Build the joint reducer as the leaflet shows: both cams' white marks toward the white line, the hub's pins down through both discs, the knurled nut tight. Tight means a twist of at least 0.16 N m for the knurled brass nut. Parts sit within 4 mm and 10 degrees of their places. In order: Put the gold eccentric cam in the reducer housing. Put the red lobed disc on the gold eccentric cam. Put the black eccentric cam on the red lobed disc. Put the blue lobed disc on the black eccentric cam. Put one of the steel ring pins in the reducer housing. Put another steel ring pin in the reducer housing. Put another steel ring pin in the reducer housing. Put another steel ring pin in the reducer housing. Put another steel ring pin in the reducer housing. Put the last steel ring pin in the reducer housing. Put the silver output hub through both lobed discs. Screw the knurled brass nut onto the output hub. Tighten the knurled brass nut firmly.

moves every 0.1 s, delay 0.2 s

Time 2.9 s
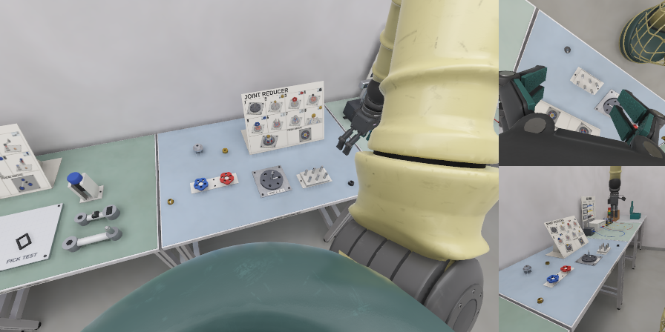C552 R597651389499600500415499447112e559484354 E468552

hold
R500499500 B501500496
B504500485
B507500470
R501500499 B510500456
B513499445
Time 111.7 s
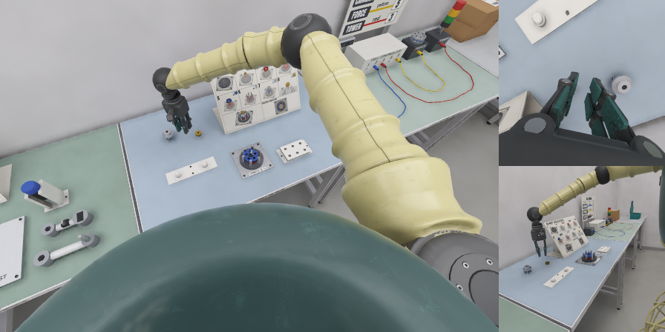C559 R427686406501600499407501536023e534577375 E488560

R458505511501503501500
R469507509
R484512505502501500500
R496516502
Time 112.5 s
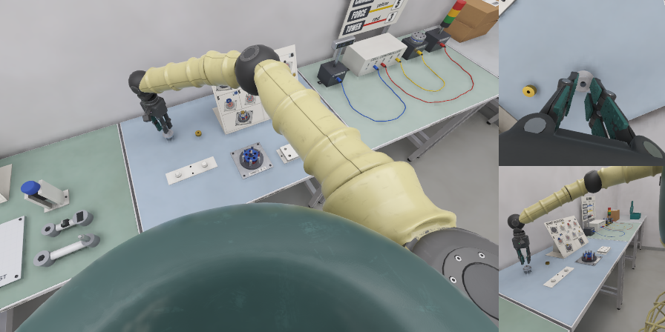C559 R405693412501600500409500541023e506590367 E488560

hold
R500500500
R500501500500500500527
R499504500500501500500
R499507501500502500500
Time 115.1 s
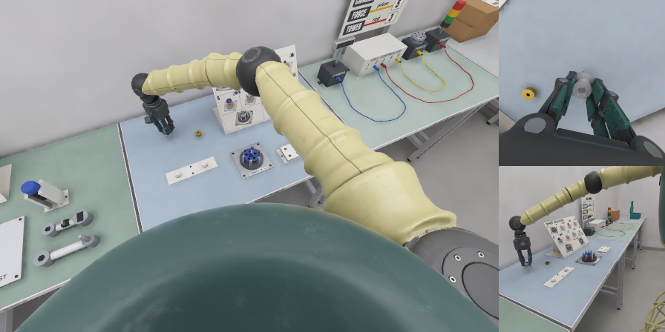C559 R408694411501600501410500545029e510589368 E488560

R549482484
R549485483498503499500
R550488483498503499500
R551490483499503500500
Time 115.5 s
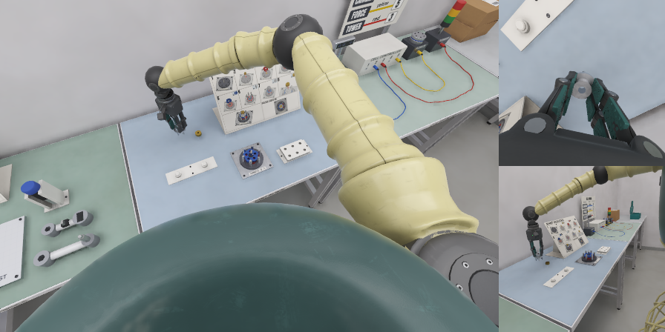C559 R426683405500600501412499547029e532576375 E488560

R552492483499503500500
R552492483499503499500
R551494483499503499500
R551496483499503499500
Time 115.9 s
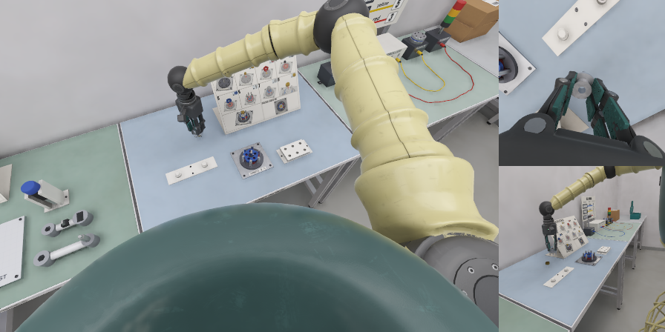C559 R448679398499600501414499551029e554567377 E488560

R552498482499503500500e551493493
R552497483500503500500e550494491
R552499483499503499500
R551501483499503499500
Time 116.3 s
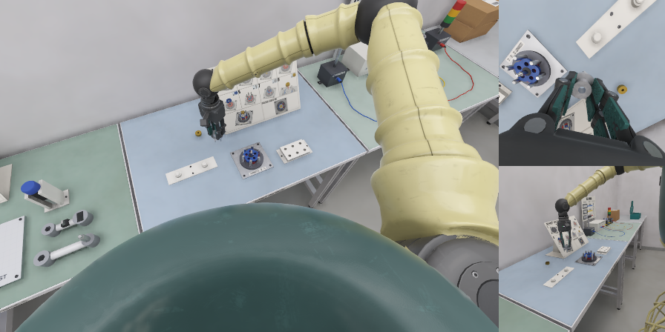C559 R470677391500600501416499555029e575562375 E488560

R550502483
R547505484499502500500
R535508488
R522511492
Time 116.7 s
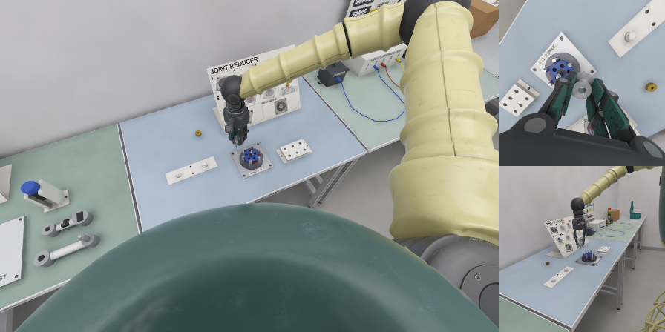C559 R492677384500600500419499558029e595559369 E488560

R510515496500500499500
R502518498e498511502
R499513500e498511502
R500507500
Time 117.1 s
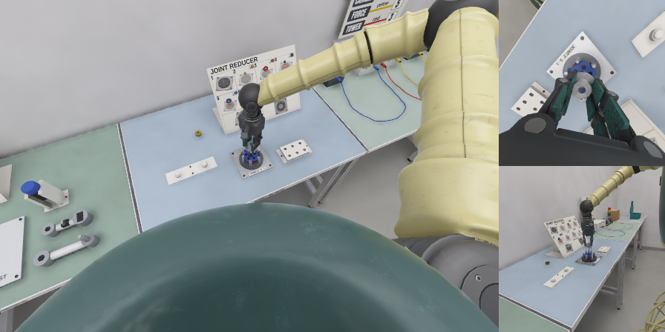C559 R503682380499600500419500559029e604561366 E488560

hold
hold
hold
hold
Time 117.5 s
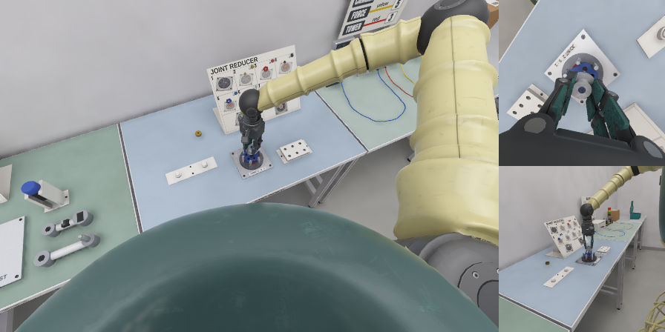C559 R503686380500600500419500559029e603564367 E488560

hold
R499500500
R499502500
R499504499501499499500
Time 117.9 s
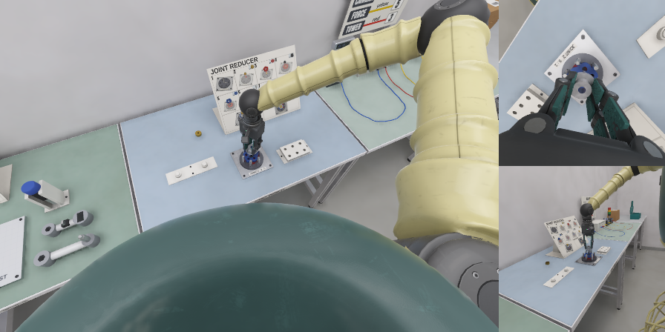C559 R503686380500600500419500559029e604564367 E488560

R500505499
R500505499
R500505500
R500505500
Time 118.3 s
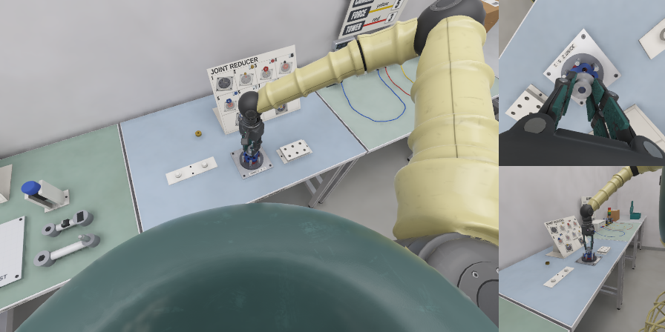C559 R503688380501600501419500559029e603565367 E488560

R499504500
R499503500
R500503500
hold
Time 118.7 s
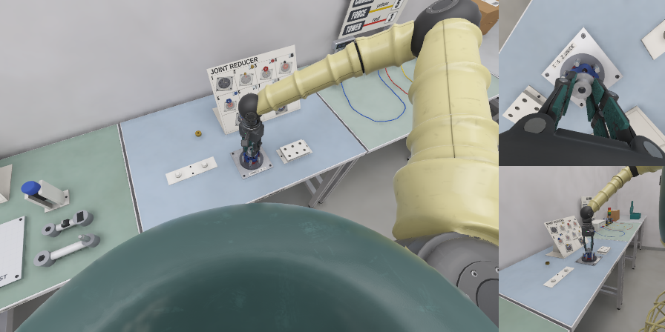C559 R502690380501600501419500559029e602566368 E488560

R500502499
R500502499
R499502500
R499503500500499500500
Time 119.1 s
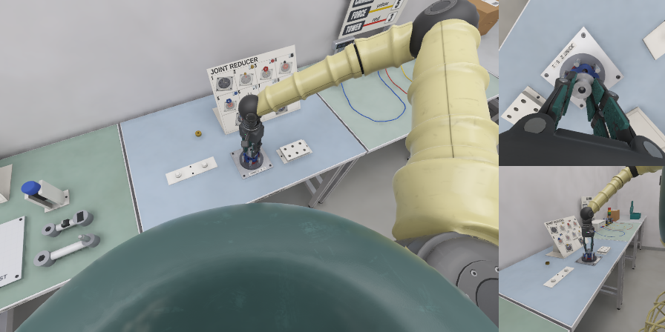C559 R503691380501600501419500559029e601567368 E488560

R500504499500498500500
R500505499
R500505500500499500500
R500506500500500500500
